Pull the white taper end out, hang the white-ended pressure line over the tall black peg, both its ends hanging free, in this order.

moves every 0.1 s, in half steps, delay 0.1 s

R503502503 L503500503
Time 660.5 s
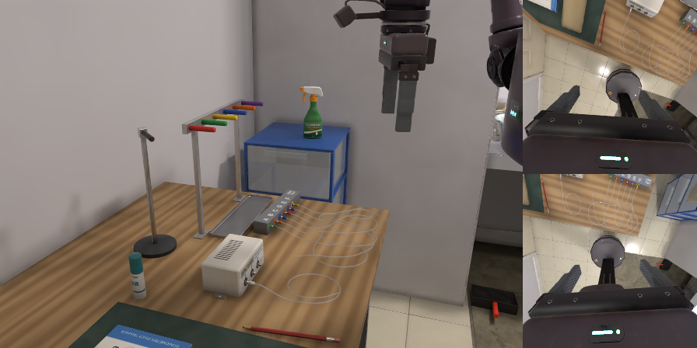C520 R580518491500600500509500600110e644461537 L555542417500600500509500600110e619474376

B500500497
B501500488
R504500504 B503500476
B504501464
B505501454
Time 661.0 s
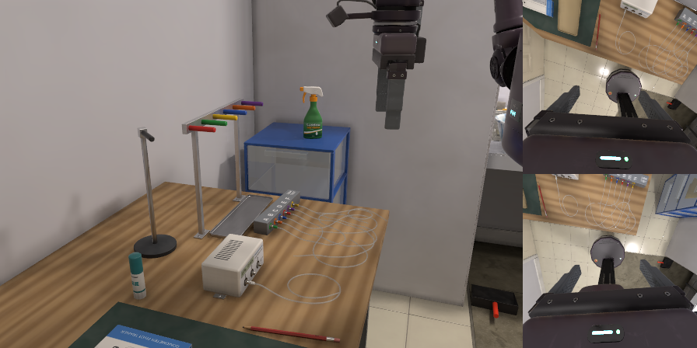C520 R581518495500600501515499599110e646461538 L551542423500600501514499599110e615474379

B506501445
B507501438
B507501432
R506500500 B508500427
B508500425
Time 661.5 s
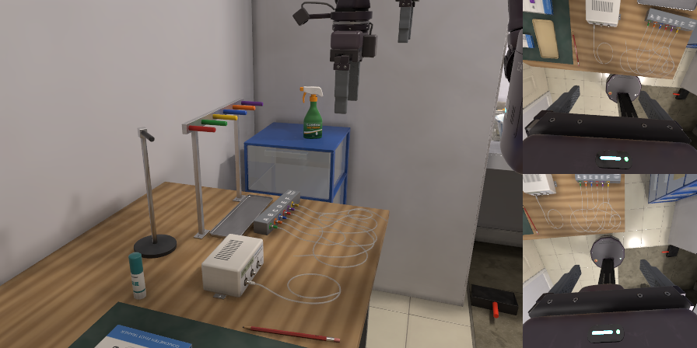C520 R587518516500600500537500593110e659461542 L541542452500600500537500593110e594474393

L500500500 B508501424
B508501425
B508501428
B507501434
B506501441
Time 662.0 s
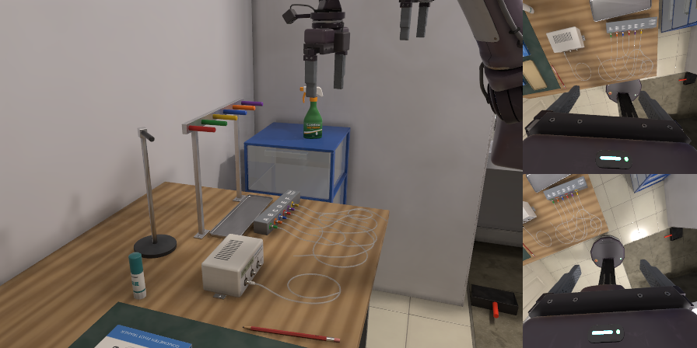C520 R599518538500600500562500579110e674461542 L537543490500600500562499579110e571475419

B505501449
B505500459
B504500470
B502500481
hold
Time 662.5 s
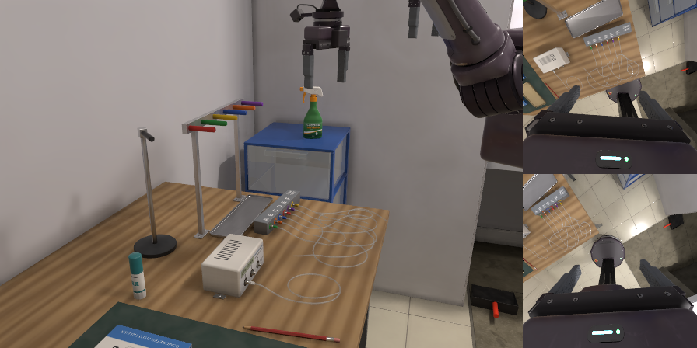C520 R610518550500600500574500567110e686461540 L541542512500600500574500567110e561475439

hold
hold
hold
hold
hold
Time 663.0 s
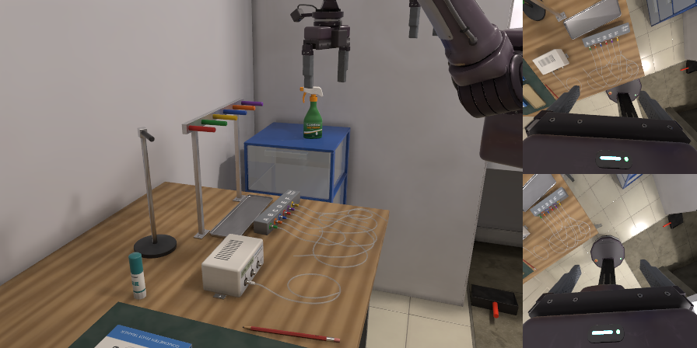C520 R610518549500600500574500567110e686461540 L541542512500600501574499567110e561475439

L498506493500498500460
L494514480500496500460e500502486
L485528464500494500460e504500473
L475542451500492500500e502504463
L466554437500488500460e489520454
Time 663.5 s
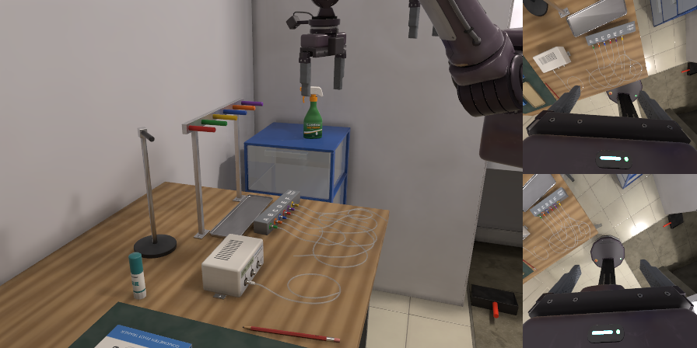C520 R610518549500600500574500567110e686461540 L537549505501600500571499571093e561476432

L460562429501486501460e482532447
L460566426500486500460e489528448
L460566426499486501464e492528453
L460566426499486501500e493526458
L462566424499486501500e498522462
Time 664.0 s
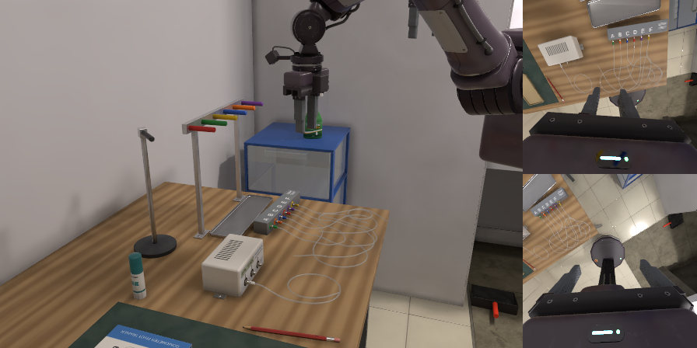C520 R610518549500600500574500567110e686461540 L526566487500600500562499579029e558482420

L462564424499486501500e495528462
L460564426499486501500e491536463
L459566425499486501500e489540465
L457566423499486501500e492538468
L459566425499486501500e494534472
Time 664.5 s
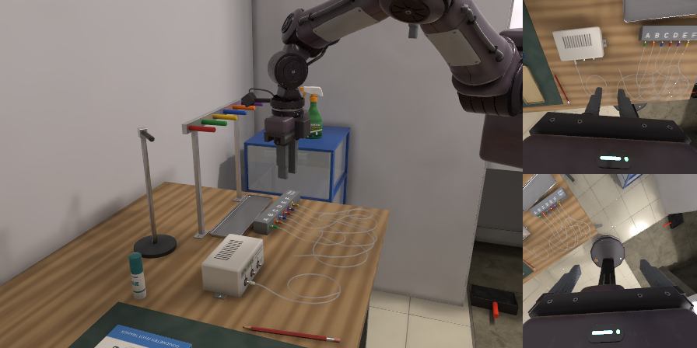C520 R610518549500600500574500567110e686461540 L515585466501600500551500586028e557492408

L460566426499486501500e494532475
L460566429500482503500e491532483
L462570433499480501500e487534488
L466580443499488501500e479542496
L469588454500494500500e475546501
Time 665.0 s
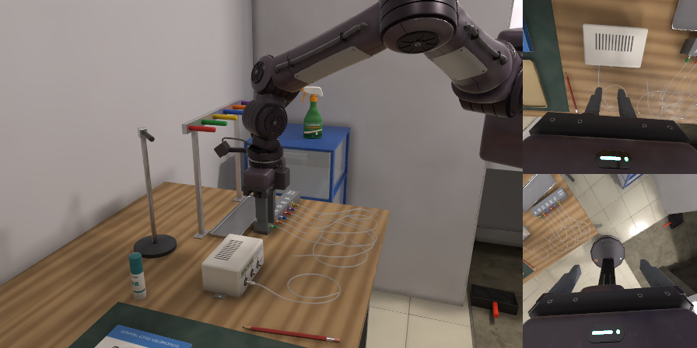C520 R610518549500600500574500567110e686461540 L502607445500600500536500593028e554504402

L477584472
L484574488
L494552497500500503500
L500530500
L501510501
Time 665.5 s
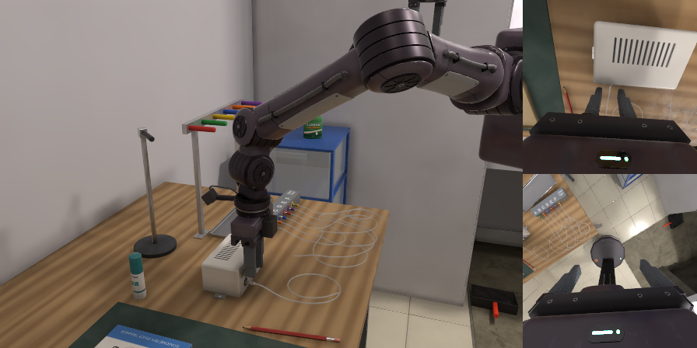C520 R609518549500600500574500567110e686461540 L498625441501600500535500594028e549514402

hold
hold
hold
hold
hold
L507494498
